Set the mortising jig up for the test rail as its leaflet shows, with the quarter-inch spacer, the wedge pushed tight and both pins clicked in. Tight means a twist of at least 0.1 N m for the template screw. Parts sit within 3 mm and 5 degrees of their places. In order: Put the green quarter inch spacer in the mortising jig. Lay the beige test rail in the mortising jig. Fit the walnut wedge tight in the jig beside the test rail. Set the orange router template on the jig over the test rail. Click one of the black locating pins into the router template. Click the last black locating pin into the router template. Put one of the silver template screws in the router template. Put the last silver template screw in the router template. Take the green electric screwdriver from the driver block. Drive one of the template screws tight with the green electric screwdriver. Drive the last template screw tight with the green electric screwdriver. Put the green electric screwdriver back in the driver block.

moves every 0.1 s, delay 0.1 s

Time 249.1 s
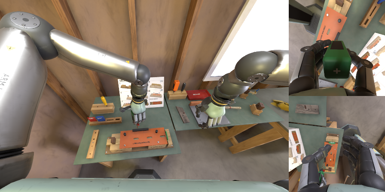C548 R573608312500600500529500404030t500475645i523523646m500523646r477523646e632520273 L485627326487599494456500590036t500527645i523477647m500474647r477476647e432518314

L453500526500506500500
L453499526500505500500e475497492
L454499525501505501500e477499493
L453500525501506501500e473509495
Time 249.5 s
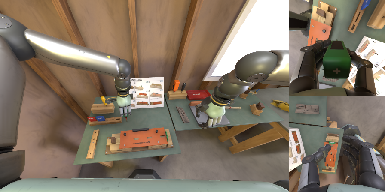C548 R573608312500600500529500404030t500475645i523523646m500523646r477523646e632520272 L465627338487599494463500593036t500527645i523477647m500474647r477476647e418517310

L454501525500505500500
L453502525500505500500
L454501526501506500500e482510495
L454502526501506501500e482514496
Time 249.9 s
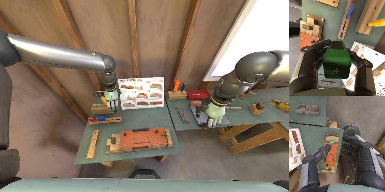C548 R573609312500600500529500404030t500475645i523523646m500523646r477523646e632520272 L445629349487599495471501596036t500527645i523477647m500474647r477476647e407521307

L454502526501505501500e487512498
L455502526501505500500e490512499
L455503525501505500500e492515501
L455505525500505501500e497515503
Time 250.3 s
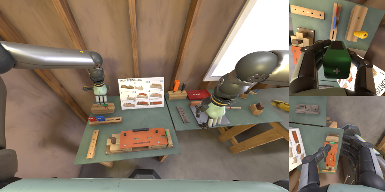C548 R573608312500600500529500404030t500475645i523523646m500523646r477523646e632520272 L425630361487599497479500598036t500527645i523477647m500474647r477476647e400526305

L456505526501505501500e499518505
L456506526501506500500
L458506525501506500500
L464506522501505501500e511522511
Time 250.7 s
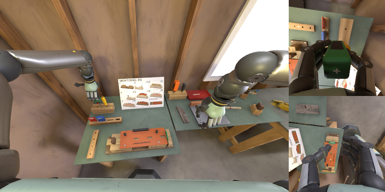C548 R573608312500600500529500404030t500475645i523523646m500523646r477523646e632520272 L405633372487599498487500599036t500527645i523477647m500474647r477476647e399533307

L472506517500503501500
L482505510500502500500
L491503505501502500500
L496501501
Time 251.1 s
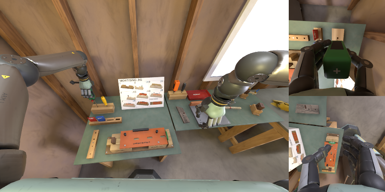C548 R573608312500600500529500404030t500475645i523523646m500523646r477523646e633520272 L392637380487599498492501600036t500527645i523477647m500474647r477476647e403540310

L499498498501500501500
hold
L501498498
L501499499
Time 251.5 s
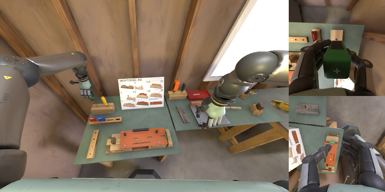C548 R573608312500600500529500404030t500475645i523523646m500523646r477523646e632520272 L391637381486599499493500600036t500527645i523477647m500474647r477476647e403541311

L501503498499501500500
L502506498499503500500
L502508498
L501510498e504515503
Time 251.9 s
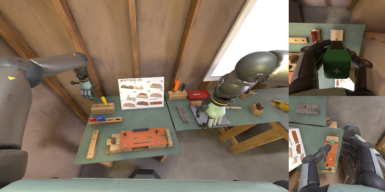C548 R573608312500600500529500404030t500475645i523523646m500523646r477523646e632520272 L391639381486599498495501600036t500527645i523477647m500474647r477476647e404542311

L500514498e505519504
L500518497e506520504
L500521498e508519504
L500524498e509520505
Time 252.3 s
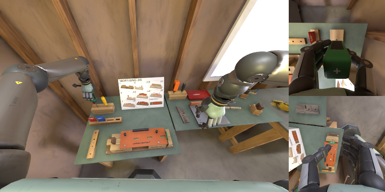C548 R573609312500600500529500404030t500475645i523523646m500523646r477523646e632520273 L391647381486599498496501600036t500527645i523477647m500474647r477476647e404550312

L501518498e509519505
L501512498e508516504
L500507498e507511504
L500506498e507508504
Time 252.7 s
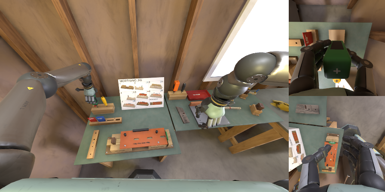C548 R573609312500600500529500404030t500475645i523523646m500523646r477523646e632520272 L391656381486599498496501600036t500527645i523477647m500474647r477476647e407557313

hold
hold
hold
L500499498t500478492i500512496m500513496r500511496
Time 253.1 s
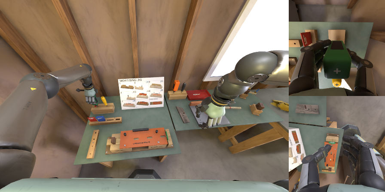C548 R573608312500600500529500404030t500475645i523523646m500523646r477523646e632520272 L391657381486599498496501600036t500527645i523477647m500474647r477476647e407557313

Lt500492498i500504499m500505499r500504499
Lt500501500i500499500m500499500r500499500
hold
Lt500501500i500499500m500499500r500499500
Li500499500m500499500r500499500
Lt500502500i500497500m500497500r500497500
Lt500507500i500491500m500493500r500491500
Lt500512500i500486500m500491500r500488500
Lt500510500
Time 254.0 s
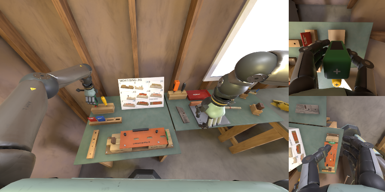C548 R573609312500600500529500404030t500475645i523523646m500523646r477523646e632520272 L391657381486599498496501600042t500531645i523474647m500470647r477473647e407557313

L501498497t500505500i500494500
Lr500498500
hold
hold
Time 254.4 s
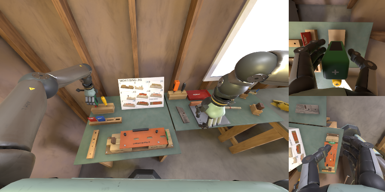C548 R573609312500600500529500404030t500475645i523523646m500523646r477523646e632520272 L391657381486599499496501600059t500540645i523462647m500463647r477462647e407557313

L500491497
L500482497
L500477498
L500477498
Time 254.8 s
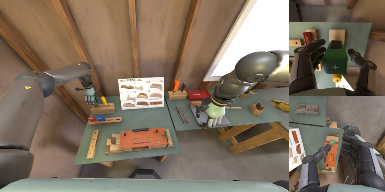C548 R573609312500600500529500404030t500475645i523523646m500523646r477523646e632520272 L391653381486599499496501600059t500540645i523462647m500462647r477462647e405554312

L500471498
L500465498
L498463495
L494466491
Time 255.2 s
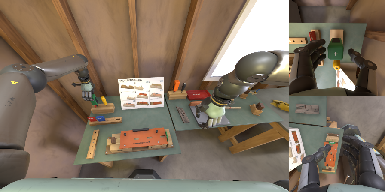C548 R573608312500600500529500404030t500475645i523523646m500523646r477523646e632520272 L391641381486599499496500600059t500540645i523462647m500462647r477462647e403547311

L485474483
L476484474
L471489470
L471490471
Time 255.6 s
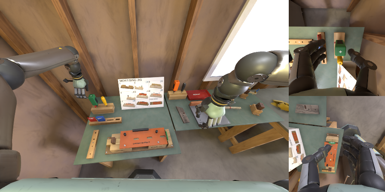C548 R573609312500600500529500404030t500475645i523523646m500523646r477523646e632520272 L385630375486599499496501600059t500540645i523462647m500462647r477462647e393539304

L478491477
L484493483
L491496489
L495497494
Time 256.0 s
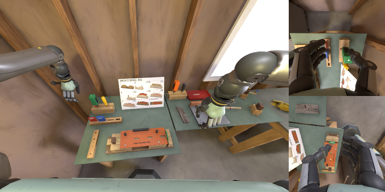C548 R573608312500600500529500404030t500475645i523523646m500523646r477523646e633520273 L376626365486599499496501600059t500540645i523462647m500462647r477462647e383536295

hold
L500499498
hold
hold
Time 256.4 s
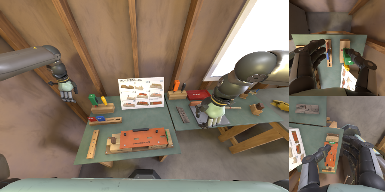C548 R573609312500600500529500404030t500475645i523523646m500523646r477523646e632520273 L374626363486599499496501600059t500540645i523462647m500462647r477462647e381536294

hold
hold
hold
hold
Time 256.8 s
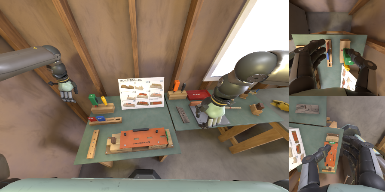C548 R573608312500600500529500404030t500475645i523523646m500523646r477523646e632520273 L374626363486599499496501600059t500540645i523462647m500462647r477462647e381536294

hold
hold
hold
hold
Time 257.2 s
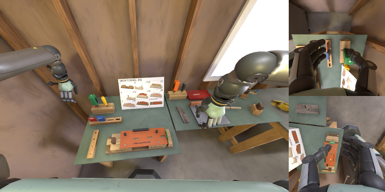C548 R573608312500600500529500404030t500475645i523523646m500523646r477523646e632520273 L374626363486599499496501600059t500540645i523462647m500462647r477462647e381536294

done
